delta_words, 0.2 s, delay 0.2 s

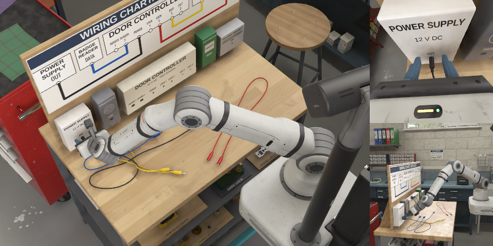R -392 1420 951, -51 58 63, 78 0 63, 46. Base. Camera 1517, -2 81 58, 100 3 0

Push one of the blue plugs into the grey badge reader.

R right 37 up 12 near 16 cw 13 tipleft 1 B500500500
